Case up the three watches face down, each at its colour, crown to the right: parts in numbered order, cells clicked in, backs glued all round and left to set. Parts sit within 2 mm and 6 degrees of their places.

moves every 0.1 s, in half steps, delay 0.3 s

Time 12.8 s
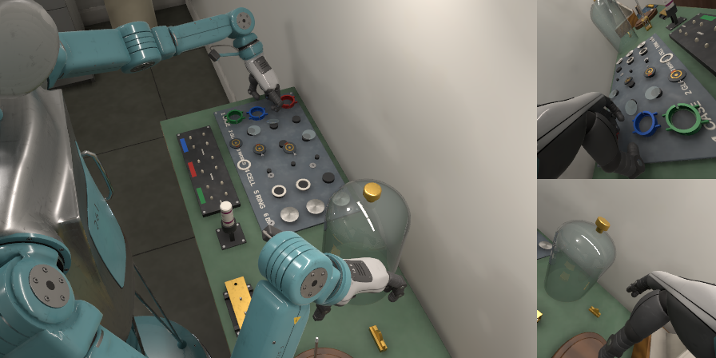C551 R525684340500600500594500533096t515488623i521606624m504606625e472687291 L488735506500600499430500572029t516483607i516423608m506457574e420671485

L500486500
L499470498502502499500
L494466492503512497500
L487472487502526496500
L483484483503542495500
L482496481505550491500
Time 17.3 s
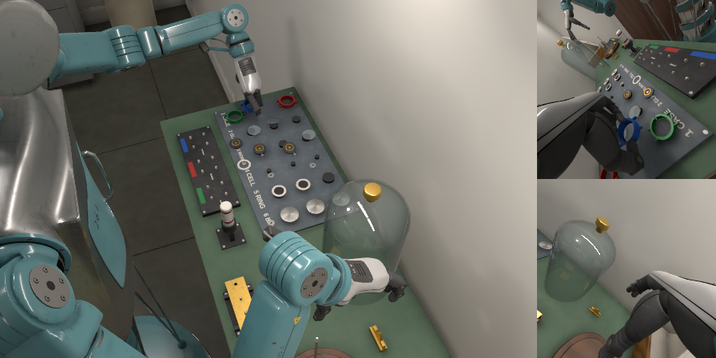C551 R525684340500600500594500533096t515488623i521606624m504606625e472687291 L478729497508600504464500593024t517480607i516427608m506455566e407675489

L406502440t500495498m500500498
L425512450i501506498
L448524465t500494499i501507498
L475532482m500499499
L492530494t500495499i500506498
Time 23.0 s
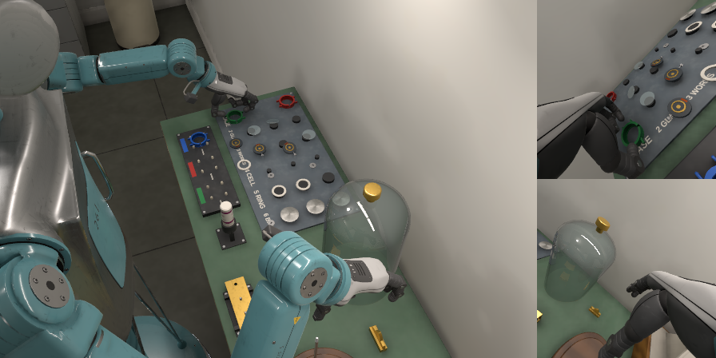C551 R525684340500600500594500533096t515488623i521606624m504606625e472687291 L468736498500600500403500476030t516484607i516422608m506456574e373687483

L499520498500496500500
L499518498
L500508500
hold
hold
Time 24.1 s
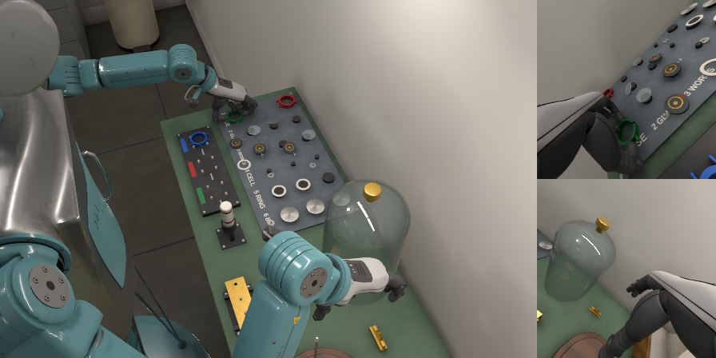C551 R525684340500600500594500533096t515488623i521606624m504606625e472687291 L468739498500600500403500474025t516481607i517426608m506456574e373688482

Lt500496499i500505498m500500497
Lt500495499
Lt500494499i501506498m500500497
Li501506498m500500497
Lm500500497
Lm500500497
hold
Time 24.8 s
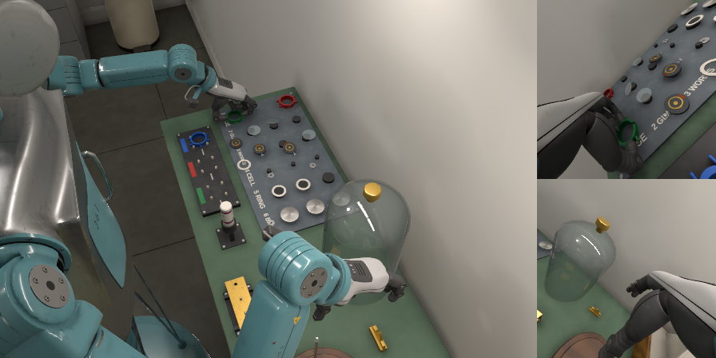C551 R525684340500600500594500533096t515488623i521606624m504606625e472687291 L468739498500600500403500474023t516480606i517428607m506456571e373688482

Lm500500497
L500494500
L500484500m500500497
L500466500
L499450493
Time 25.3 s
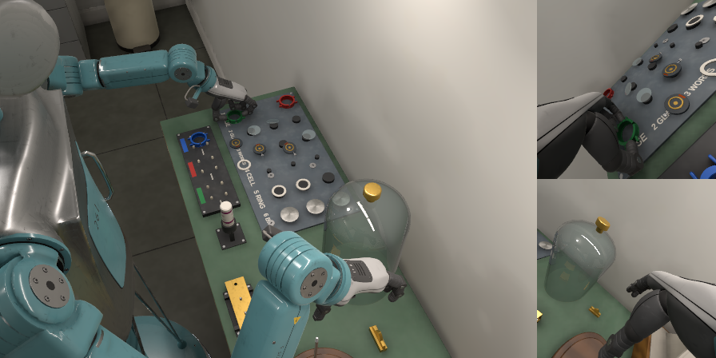C551 R525684340500600500594500533096t515488623i521606624m504606625e472687291 L468739498500600500403500474023t516480607i517428607m506456566e373688482

L495452460500498500500m500499499
L490466422
L486482402e490528469
L486494395500498500500
L487500394
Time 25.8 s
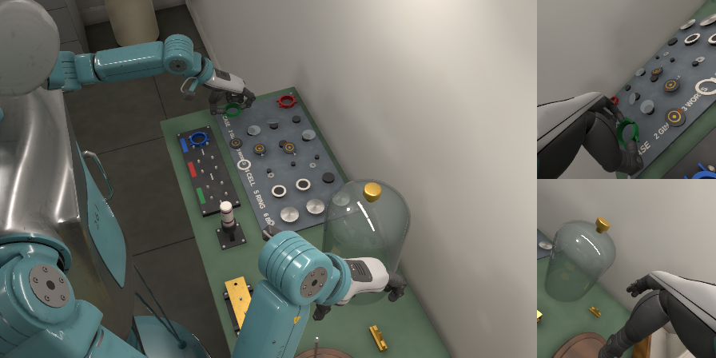C551 R525684340500600500594500533096t515488623i521606624m504606625e472687291 L467729492500600500404500473023t516480607i517428607m506456563e372686484

L486500392498498501500
L486500392498498501500
L486502392
L487502394500498500500
L488502398
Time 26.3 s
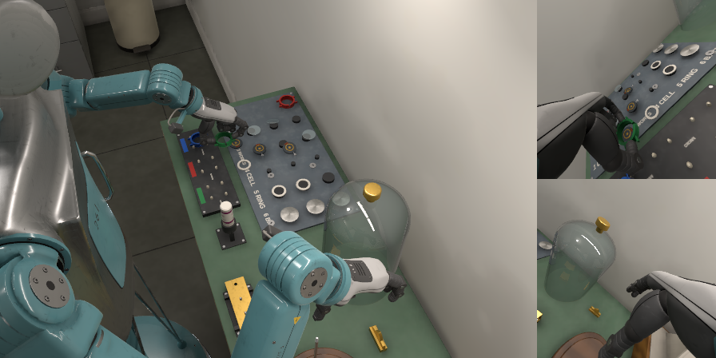C551 R525684340500600500594500533096t515488623i521606624m504606625e472687291 L463727464500600500404500471023t516480607i517428607m506455563e370695473

L490512420
L494524445498500501500
L495530473
L498530491
L500520500
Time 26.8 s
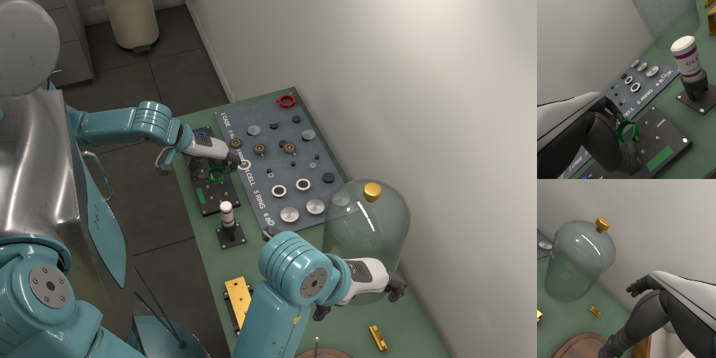C551 R525684340500600500594500533096t515488623i521606624m504606625e472687291 L460729438500600500405500470023t516480607i517428607m506455563e373704458

hold
hold
hold
hold
L500504500
L500508500
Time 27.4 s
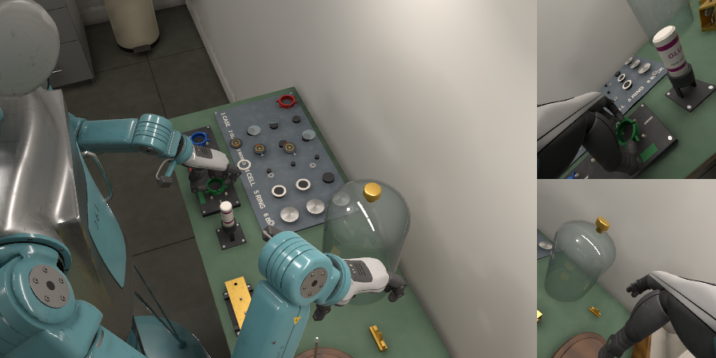C551 R525684340500600500594500533096t515488623i521606624m504606625e472687291 L460734436500600500405500470023t516480607i517428607m506455563e371704456

L502512499
L503512500
L501510502
L500508500
L500506500
Lt501495499i501505499
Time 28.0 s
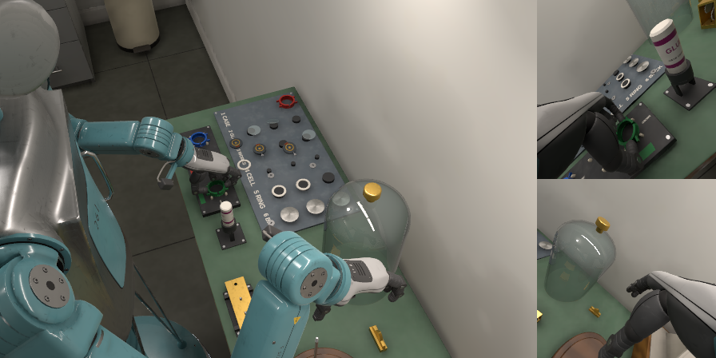C551 R525684340500600500594500533096t515488623i521606624m504606625e472687291 L460736436500600500405500470023t516480607i517428607m506455563e370704455

Lt500498500i500502500
L500502500t500501500i500499500
Lt500502500i500499500
Lt499502500i500498500
Lt499503500i500498500
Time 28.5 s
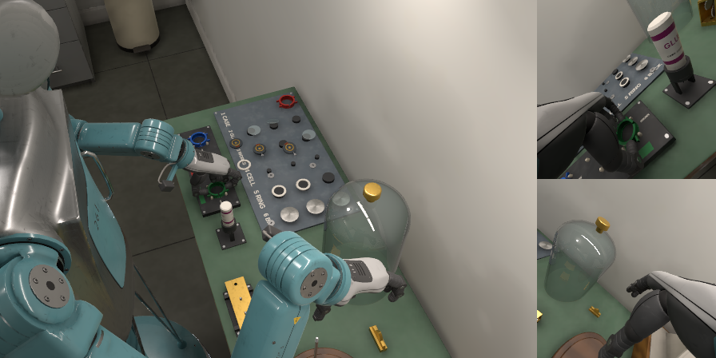C551 R525684340500600500594500533096t515488623i521606624m504606625e472687291 L460738436500600500405500470024t516480607i517427608m506455563e370704455

Li500497500
Lt500502500i499498500m500501503
Lm500501506
Lm500500506
Lm500500506
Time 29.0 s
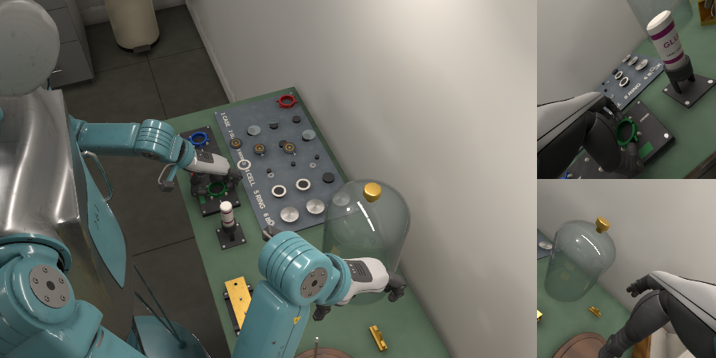C551 R525684340500600500594500533096t515488623i521606624m504606625e472687291 L460738436500600500405500470029t515483607i517424608m506455563e370704455

Lm500500505
Lm500501504
L500496500
L500484500
L502470506502498499500m500500501
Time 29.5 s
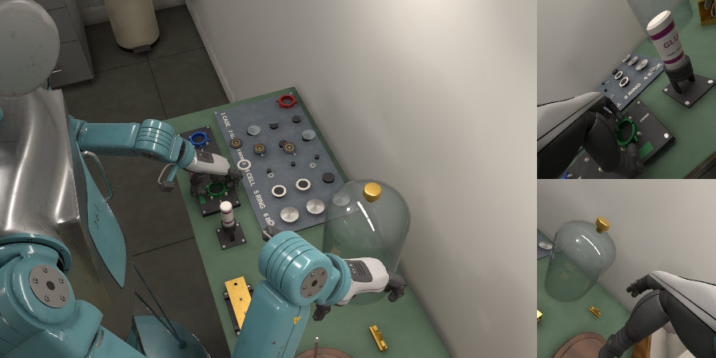C551 R525684340500600500594500533096t515488623i521606624m504606625e472687291 L460738436500600500405500470029t515484607i516423608m506456572e370704455

L515458527502490499500
L531456553499480498500
L544472578497466500500e547502510
L551490593499456498500e552502503
L555498597497452497500e556502498
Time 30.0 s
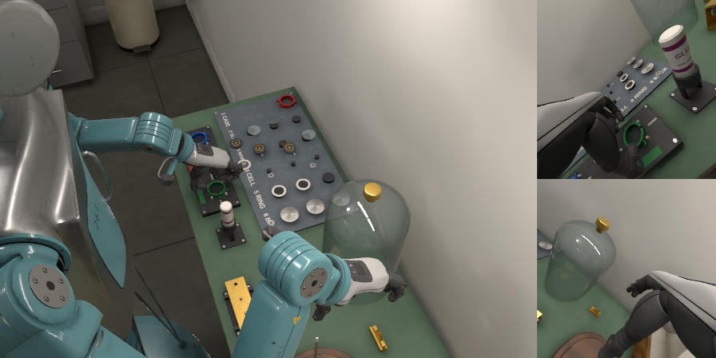C551 R525684340500600500594500533096t515488623i521606624m504606625e472687291 L461732439501600500406501467029t515484607i516423608m506457574e372705456

L555500597499450496500e560500497
L556500599500450497500
L556500599500450497500
L555500597499450496500
L555500597499452496500
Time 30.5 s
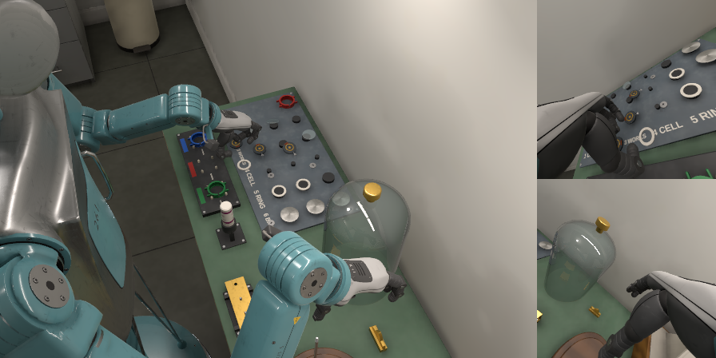C551 R525684340500600500594500533096t515488623i521606624m504606625e472687291 L475728463503600498425501433029t515484607i516423608m506457574e387705456

L555500600499452496500
L556500599500450497500
L555500597500450497500
L553502592500454497500
L540512573500466497500
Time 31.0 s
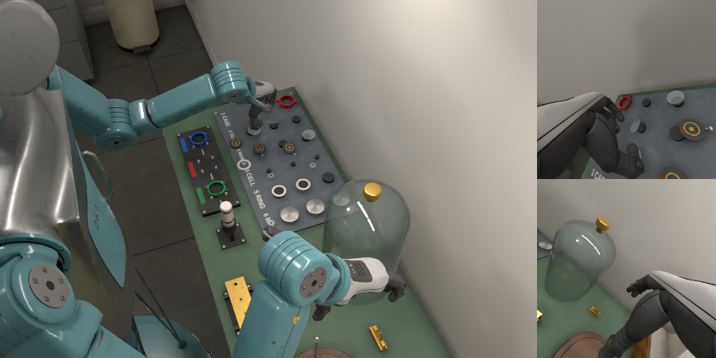C551 R525684340500600500594500533096t515488623i521606624m504606625e472687291 L490728489506600498463500407029t515484607i516423608m506457574e408701457

L528524549502480499500
L515532527503490497500
L505532509
L500520500
L500508500
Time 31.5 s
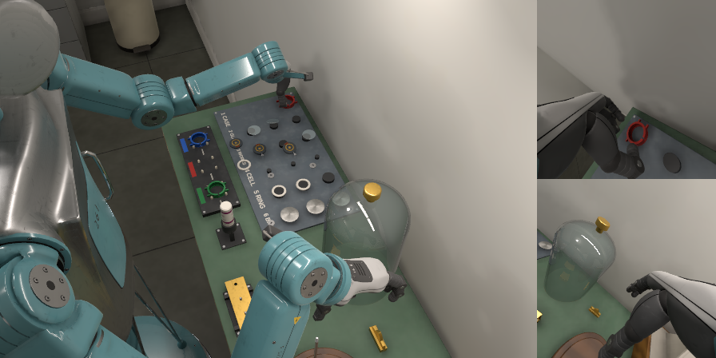C551 R525684340500600500594500533096t515488623i521606624m504606625e472687291 L502731510508600499497499400029t515484607i516423608m506457574e428687460

L500502500
hold
hold
L500506500
L500512500
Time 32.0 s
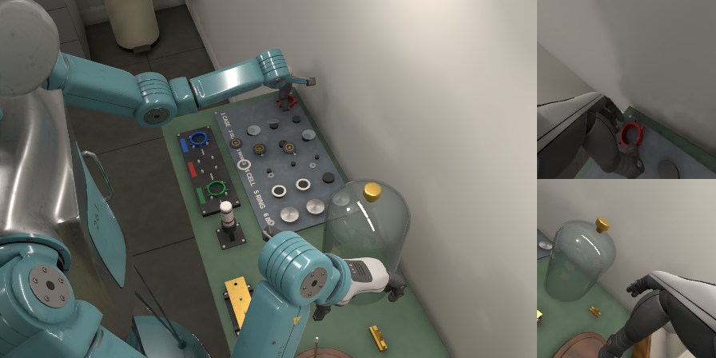C551 R525684340500600500594500533096t515488623i521606624m504606625e472687291 L503736511509600500499500400029t515484607i516423608m506457574e429687460

L500516497
L500514497
L500510500
hold
hold
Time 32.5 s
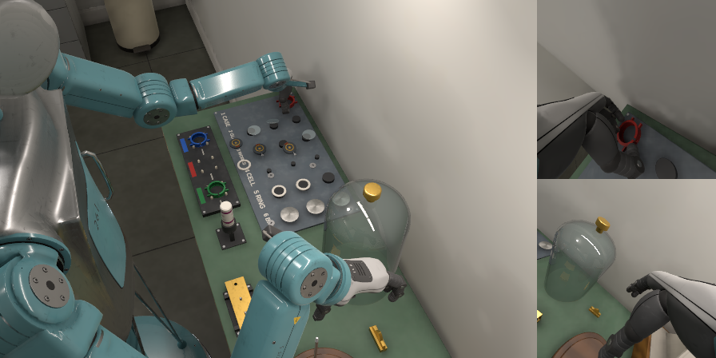C551 R525684340500600500594500533096t515488623i521606624m504606625e472687291 L503738511509600500499500400029t515484607i516423608m506457574e429687459

L500500500t501498500i501503500
Lt501495500i501505500
hold
Lt500495500i500505500
Lt500500499i500501499
Lt500498499i500503499m500500498
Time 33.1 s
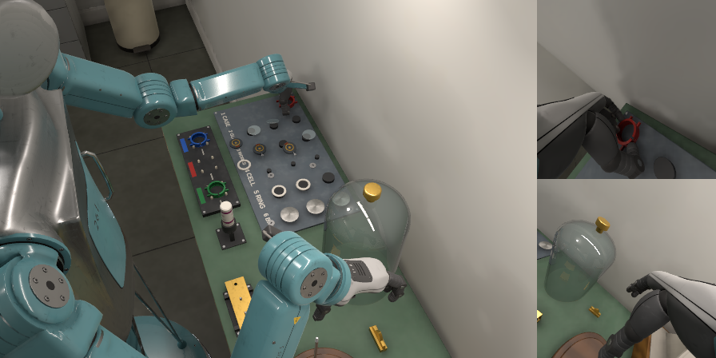C551 R525684340500600500594500533096t515488623i521606624m504606625e472687291 L503739511509600500499500400026t516482607i517426608m506457574e429687459

Lt501495498i501505498m500500497
Lm500500497
Li501506498m500500497
Lt500494499i501507498m500500497
Lm500500497
Lm500500497
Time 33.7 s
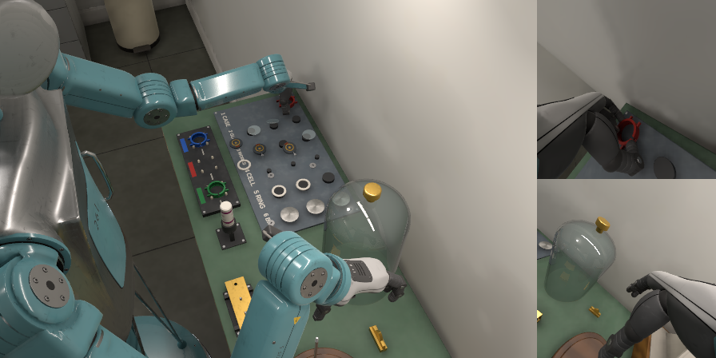C551 R525684340500600500594500533096t515488623i521606624m504606625e472687291 L503739511509600500499500400023t517480606i517428607m506457572e429687459

hold
L500498500m500500497
L500492500
L500484500m500500497
L500466500
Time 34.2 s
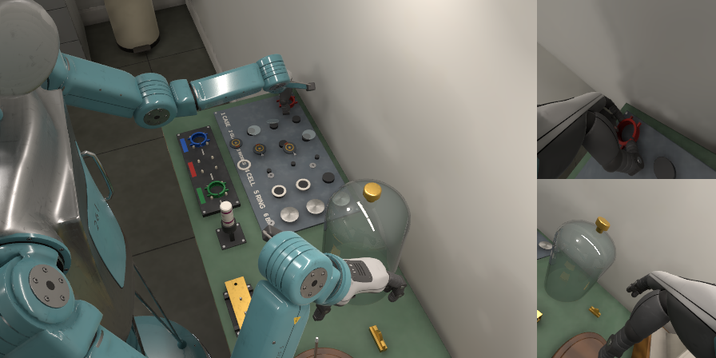C551 R525684340500600500594500533096t515488623i521606624m504606625e472687291 L503739511509600500499500400023t516480607i517428607m506457567e429687459

L495452494
L473452471m500499499e469526500
L448464444
L431482427e432554484
L428496419e426548486
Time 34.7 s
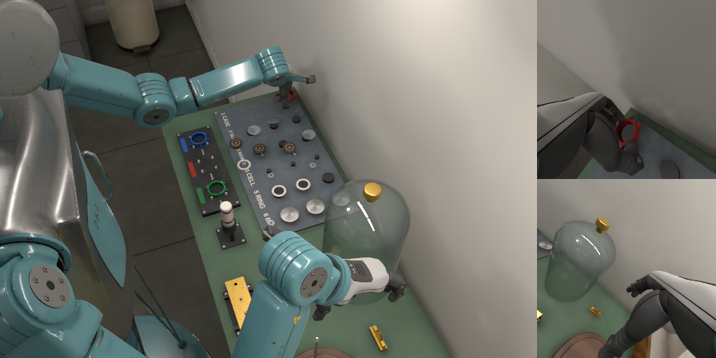C551 R525684340500600500594500533096t515488623i521606624m504606625e472687291 L502732511509600500499500400023t516480607i517428607m506457564e428687459

L427502418e426542483
L427502418e431538474
L427502418e435534468
L427502418
L427502418
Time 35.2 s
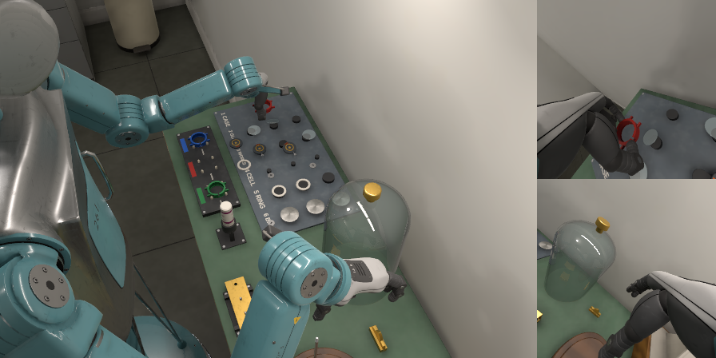C551 R525684340500600500594500533096t515488623i521606624m504606625e472687291 L486727492510600501499501400023t516480607i517428607m506456563e411700456

L427502418
L427502418498498501500
L430504423e439512467
L446514441
L462526461500500500500
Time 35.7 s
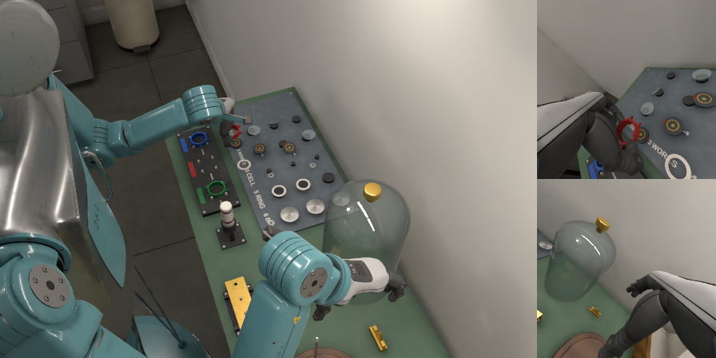C551 R525684340500600500594500533096t515488623i521606624m504606625e472687291 L466727470510600500499501400023t516480607i517428607m506456563e393708446

L482534478
L495532491
L499520498
hold
hold
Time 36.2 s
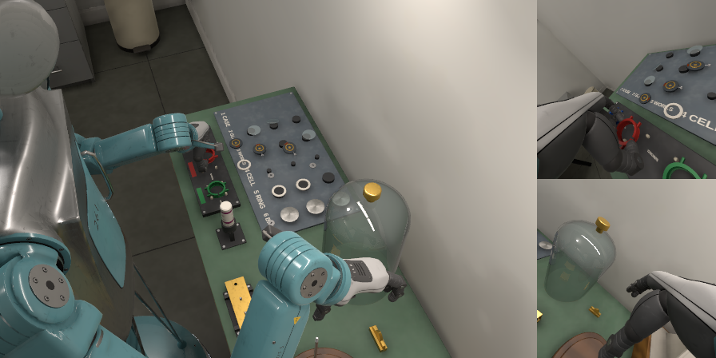C551 R525684340500600500594500533096t515488623i521606624m504606625e472687291 L453732457510599500499500400023t516480607i517428607m506456563e380709440

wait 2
L501504502
L501510502500498500500
L500512500
L500512500
L500510500
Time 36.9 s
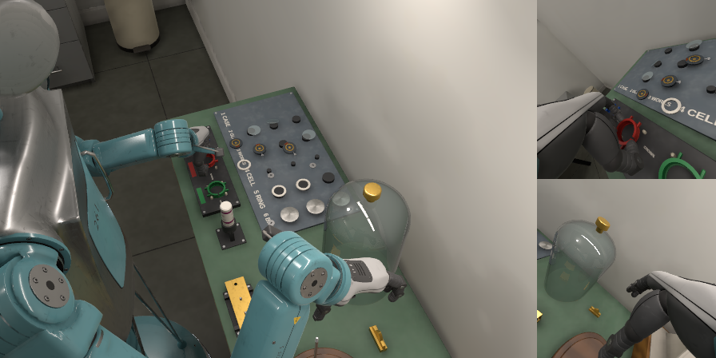C551 R525684340500600500594500533096t515488623i521606624m504606625e472687291 L453735457510600500499500400023t516480607i517428607m506456563e379709439

L500508500
L500506500
L500504500t500496498i500504499
Lt500499500i500502500
Lt500501500i500499500
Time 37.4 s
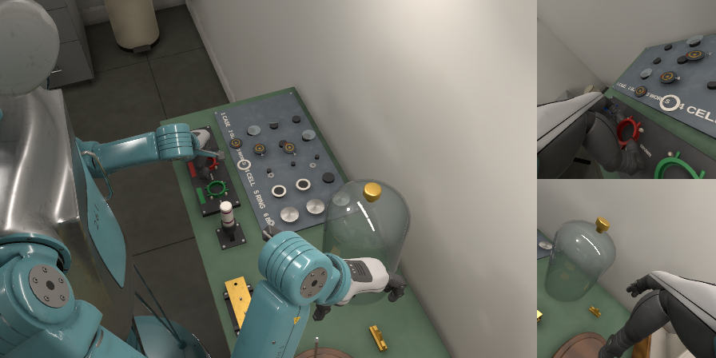C551 R525684340500600500594500533096t515488623i521606624m504606625e472687291 L453737457510600500500500400023t516480607i517428607m506456563e378709438

Lt500502500
Lt499502500i500499500
Lt499503500i500498500
Lt499503501i500497500
Li500497500m500500501
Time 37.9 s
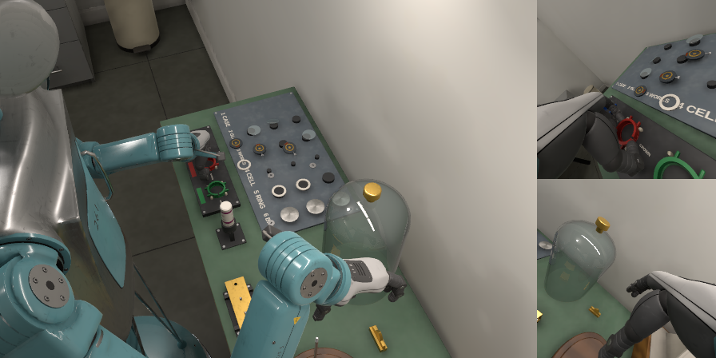C551 R525684340500600500594500533096t515488623i521606624m504606625e472687291 L453738457510600500500500400025t516481607i517426607m506456563e378709438

Lt500501500m500501505
Lm500500506
Lm500501505
Lm500500504
Lt500499500m500500504
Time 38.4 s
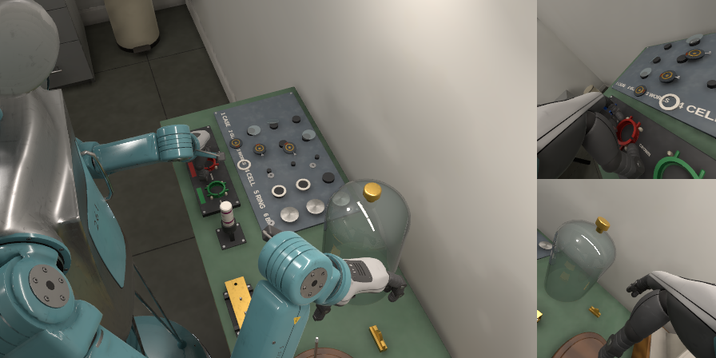C551 R525684340500600500594500533096t515488623i521606624m504606625e472687291 L453738457510600500500500400030t515484607i517423607m506456565e378709438

L500498500m500500504
L500488500
L503474503499500498500t501498499i500503500m500500502
L517458514497506497500t501497499i500502500
L531452528495514497500t501490498i501509498m500500498e532496536
